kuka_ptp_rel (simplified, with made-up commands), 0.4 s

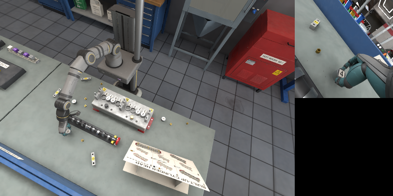R joints 8 62 18 52 -14 31 -4, 707 38 46, 0 0 -100, 98 18 0, 14, tips 13 21 104, 13 58 105, 6 37 57. Torso joints 564. Base. Camera 757 521 990, -47 -11 -87, -41 91 10

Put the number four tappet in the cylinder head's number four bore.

PTP_REL {A1 -6.26, A2 -17.30, A3 -5.34, A4 16.40, A5 -0.72, A6 0.25, A7 13.11}
GRIP(0.2)
SET_middle({middle_x 0.0, middle_y 0.0, middle_z -2.6})
